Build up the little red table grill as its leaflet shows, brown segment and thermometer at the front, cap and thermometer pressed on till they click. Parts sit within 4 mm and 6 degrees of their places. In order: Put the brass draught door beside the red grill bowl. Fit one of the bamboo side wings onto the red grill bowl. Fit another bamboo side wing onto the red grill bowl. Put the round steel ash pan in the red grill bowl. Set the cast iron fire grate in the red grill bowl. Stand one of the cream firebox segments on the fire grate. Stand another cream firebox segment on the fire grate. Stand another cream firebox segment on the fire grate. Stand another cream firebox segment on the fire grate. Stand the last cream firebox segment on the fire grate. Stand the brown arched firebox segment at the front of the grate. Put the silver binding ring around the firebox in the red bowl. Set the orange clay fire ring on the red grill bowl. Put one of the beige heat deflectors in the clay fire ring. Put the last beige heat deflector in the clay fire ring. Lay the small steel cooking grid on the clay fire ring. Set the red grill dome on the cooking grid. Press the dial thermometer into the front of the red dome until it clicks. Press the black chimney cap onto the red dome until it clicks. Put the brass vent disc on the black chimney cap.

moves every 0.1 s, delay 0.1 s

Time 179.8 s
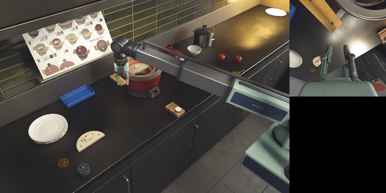C540 R468706519501600500600499499034e491652511

R461522444500521501500
R461524445500521501500
R462526446500521501500
R462526446500521500500
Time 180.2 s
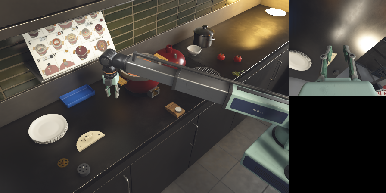C540 R454714499501600501596500472034e477660491

R461526446500521500500
R461527446500521500500
R461527447500521501500
R462527447500520501500
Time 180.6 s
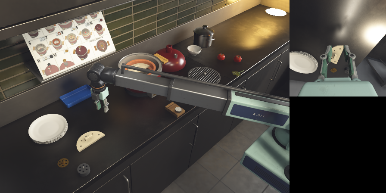C540 R443722483501600501588499453034e468666479

R462528447500520501500
R465529451500518501500
R469530457499517501500
R477529468499512500500
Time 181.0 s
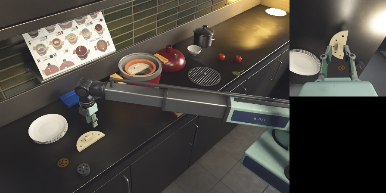C540 R430732465500600501574500433034e454676461

R485526480499508500500
R492519489500504500500
R497513496
hold
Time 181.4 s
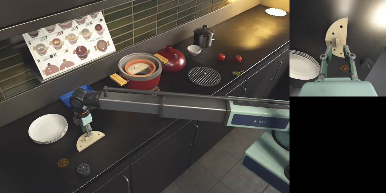C540 R426739460501600501569500428034e450682456

R500503500
R500501500
hold
hold
R500503500
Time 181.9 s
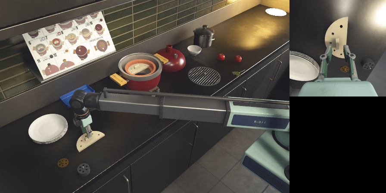C540 R426740460501600501569500428034e450683456

R500508500
R501516500499500501500
R501521501
R501521501
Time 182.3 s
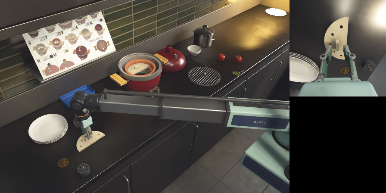C540 R426743460500600500569500428034e451685456

R500517500
R500511500
hold
hold
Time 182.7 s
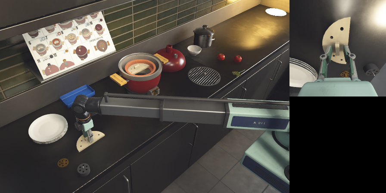C540 R426748460500600500569500428034e451690457

hold
R500500500500500500466
hold
hold
hold
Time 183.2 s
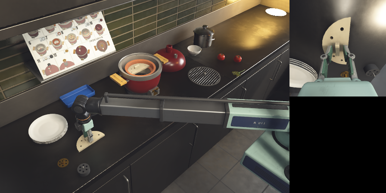C540 R426749460500600500569500428014e451690457

hold
hold
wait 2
R500493500
R500485501
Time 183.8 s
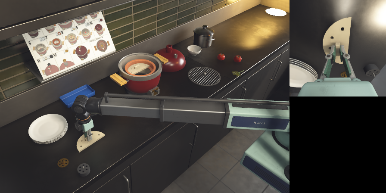C540 R426749460500600500569500428011e451690457

R503475505500497500500
R507469510500492500500
R515465520500483500500
R522464530500474500500
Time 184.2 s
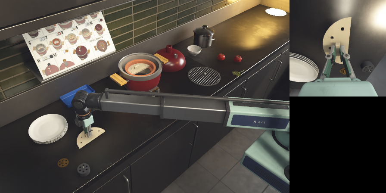C540 R427741462500600500573500431011e452685458

R529463540500465500500
R535464547500459500500
R537465551500456500500
R538465552500455499500
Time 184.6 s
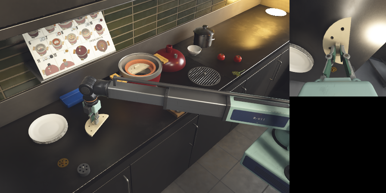C540 R438728477499600499595500470011e463672472

R538466553501454499500
R538466553501454500500
R539467553500454500500
R539467553500454500500
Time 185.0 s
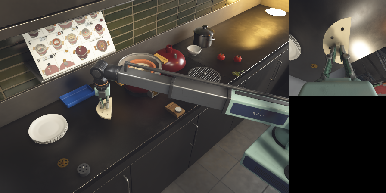C540 R449719492500600500599500514011e471665483

R539468553500454500500
R538470553500454500500
R538471553500454500500
R538473554501453499500
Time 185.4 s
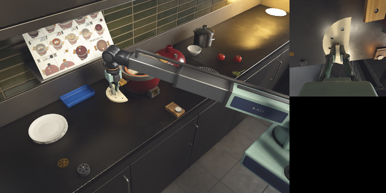C540 R463707511500600499575501566011e486654502

R538475554501453500500
R537477554501454500500
R537481554500454500500
R537485555500454499500
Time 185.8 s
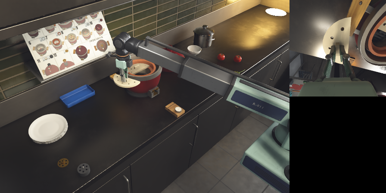C540 R473701527500600500538500592011e494649514

R537490556500454499500
R537493557500454500500
R537499558500454500500
R536503557500454500500
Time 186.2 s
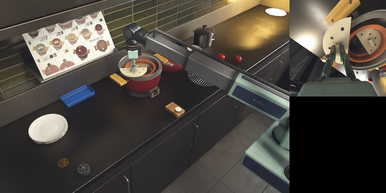C540 R485698545500600499488501599011e504645530

R533508553500458500500
R529511547501463500500
R523514537501471500500
R516516526501479500500
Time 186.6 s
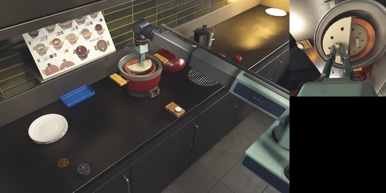C540 R496701564500600500442500581011e515648548

R509519515500488500500
R504521507500494500500
R502518503
R501512501
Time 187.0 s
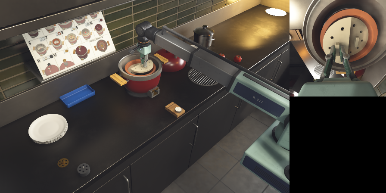C540 R498707567500600500433500575011e517652551

hold
hold
hold
hold
hold
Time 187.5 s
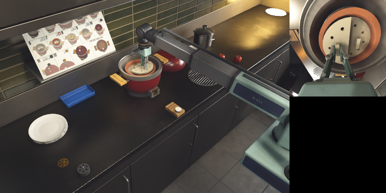C540 R498709568500600500433500574011e517655552

R500501500
R499502500
R499504500
R500505500
R500506499
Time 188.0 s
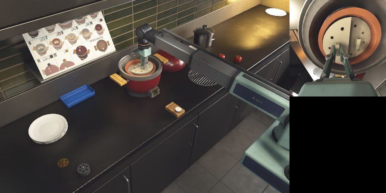C540 R498710568500600500433500574011e517656552

R500506500
R500506500
R500506500
R500505500
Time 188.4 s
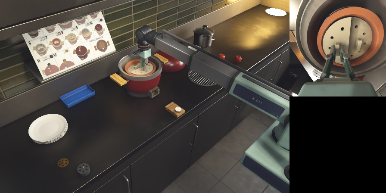C540 R498713568500600500433500574011e517658552

R500505500
R500506500
R500506500
R500506500
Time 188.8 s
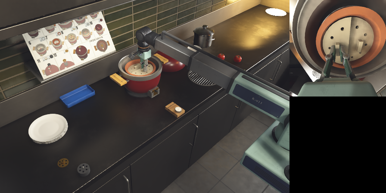C540 R498715568500600500433500574011e517660552

R500506500
R501507500
R501507500
R501507500
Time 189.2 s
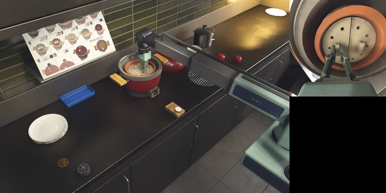C540 R498717568500600500433500574011e517662552

R500506499
hold
R500499500
hold
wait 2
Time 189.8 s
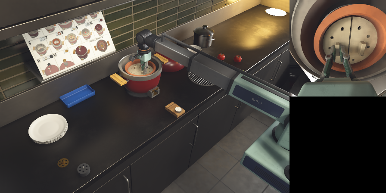C540 R498718568500600500433500574011e517663552

hold
hold
R500500500500500500514
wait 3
R500498499
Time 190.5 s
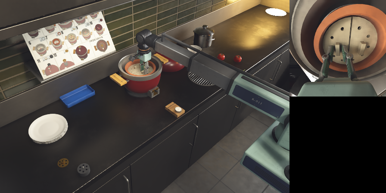C540 R498718568500600500433500574025e517663552

R500492499
R500485500
R502478501501501500500
R508473503501503500500
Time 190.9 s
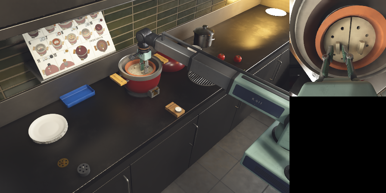C540 R498714567500600500433500575025e517660551

R519471506500508500500
R532471511500513500500
R544475515500518500500
R552480518500521500500
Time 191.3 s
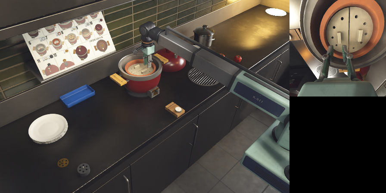C540 R507705570500600501443500582025e525652554

R556485519500523500500
R557492519500524500500
R557498519500524500500
R557503519500524500513
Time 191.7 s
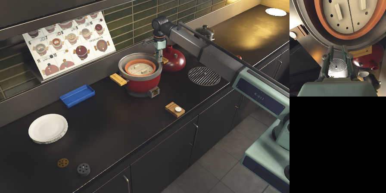C540 R523701576500600500463500593025e537649557

R557507519500524500500
R557512519500524499500
R557516519500524499500
R556519519500524499500
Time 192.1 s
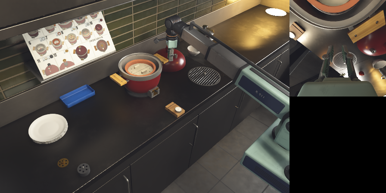C540 R541704582500600500489500599025e554650562

R556521519501524500500
R556523519501524500500
R556524519500524500500
R556526519500524500500
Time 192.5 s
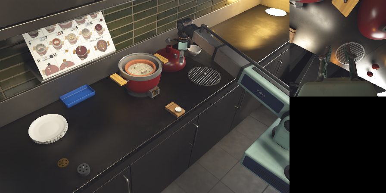C540 R559711589500600501516499599038e571656567

R556527518500524500500
R556528518500524500500
R556528518501524500500
R555530519501524500500
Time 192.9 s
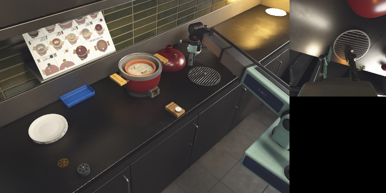C540 R577719595500600500542500591038e587664572

R555531518500524500500
R553532518500523500500
R548533516500521499500
R539532513500517499500
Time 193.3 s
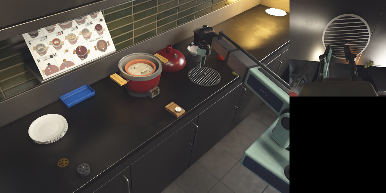C540 R597731602500600500567500574038e606675578

R526529508500511499500
R515523505500506500500
R507516502
R502510501
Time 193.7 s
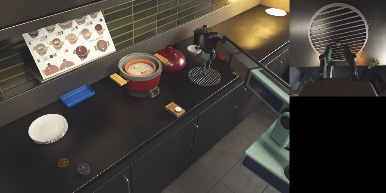C540 R603739604500600500574500568038e611681580

R500504500
hold
hold
R500504500
R500509500
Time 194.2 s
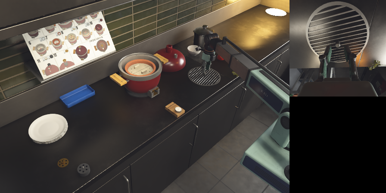C540 R604740604500600500574500567038e612683580

R499517500500501500500
R499522501
R499522500
R500518500
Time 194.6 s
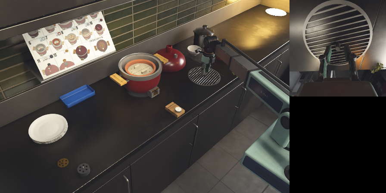C540 R604746604500600500575500567038e611687580

R500511500
R500506500
hold
hold
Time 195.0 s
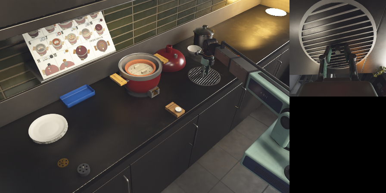C540 R603749604500600500575500567038e611691580

R500500500500500500462
hold
hold
hold
hold
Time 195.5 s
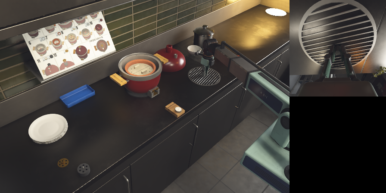C540 R603749604500600500575500567015e611691580

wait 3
R500493500
R499484500
R495467499
R488453497
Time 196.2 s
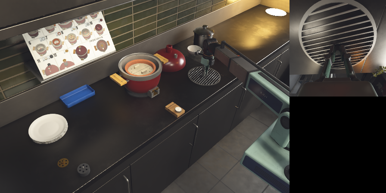C540 R603748604500600500575500567015e611690580

R477443494500501500500
R467440492500503500500
R458442490
R452445488500503500500
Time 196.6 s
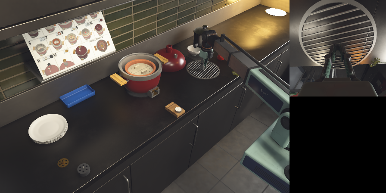C540 R597732603500600500575500566015e606676579

R448449487500503500500
R446452486500504500500
R443454486
R442457485500503501500
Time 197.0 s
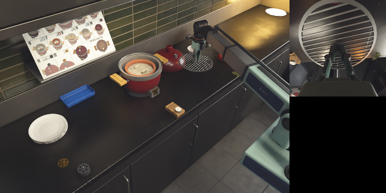C540 R579714598501600500578499562015e588658575

R439461485500503501500
R437466483500503500500
R435472483500503500500
R433477482500503500500
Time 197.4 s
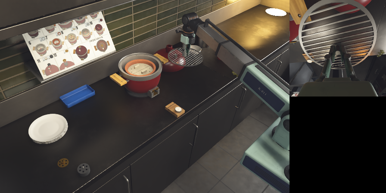C540 R559702593501600500580499560015e570648571

R432482481500503501500
R430487481
R430492480500502500500
R429496480500502500500
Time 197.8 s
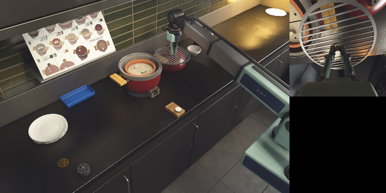C540 R540697588500600500582499557015e555645568

R429499480500503500500
R429501480
R430503480500502501500
R432506481500502501500
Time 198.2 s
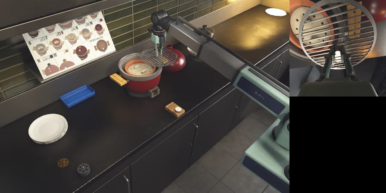C540 R517696581501600500584499555015e534644563

R440510483
R450513486500502500500
R467517490
R483518495
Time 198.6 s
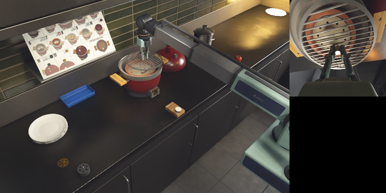C540 R497700575501600500585499553015e515647559

R494515498
R499510499
hold
hold
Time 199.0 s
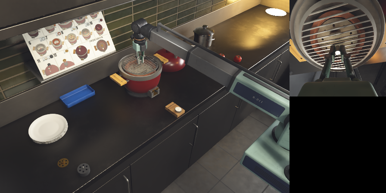C540 R492705574501600500585499552015e511652558

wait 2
R500499500
R500500500
R501501499499500500500
R501503499
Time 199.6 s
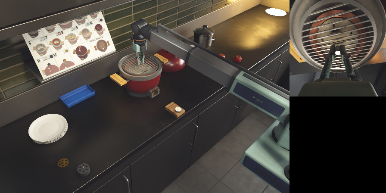C540 R492706574501600500585499552015e511653558

R501504500
R500504500
R500504500
R500504500
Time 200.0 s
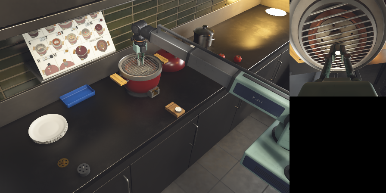C540 R492708574501600500585500552015e511654558

R500505499
R500505500
R500505499
R500504500
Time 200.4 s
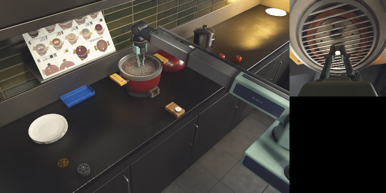C540 R492710574501600500585500552015e511656558

R501503500
hold
R500498500
hold
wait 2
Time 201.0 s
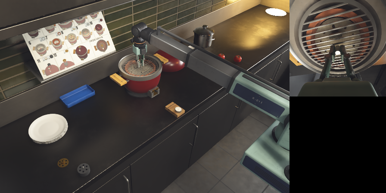C540 R492711574501600500585500552015e511657558

hold
hold
R501500500500500500514
hold
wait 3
